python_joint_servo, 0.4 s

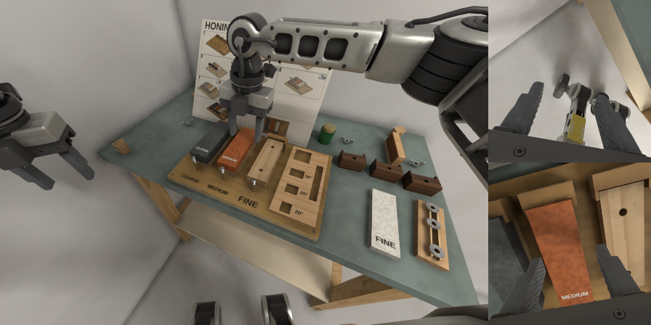R joints 97 18 -94 81 -81 89 -87, 479 -41 89, -4 3 -100, -50 -87 -1, 58. L joints 124 74 -117 123 -79 90 -119, 350 309 112, 0 0 -100, 26 -97 0, 58. Torso joints 392. Base. Head -5 48. Camera 118 -7 383, 66 -6 -75, -9 -100 0
right.servo_j([1.686, 0.309, -1.633, 1.411, -1.411, 1.554, -1.522])
right.gripper.move(0.058)
left.servo_j([2.172, 1.295, -2.041, 2.139, -1.382, 1.577, -2.075])
left.gripper.move(0.058)
torso.move(0.392)
base.move(0.000, 0.000, 0.000)
head.move(-0.087, 0.843)

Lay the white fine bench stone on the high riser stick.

right.servo_j([1.696, 0.704, -1.628, 1.810, -1.352, 1.563, -1.507])
left.servo_j([2.173, 1.295, -2.041, 2.139, -1.381, 1.579, -2.074])
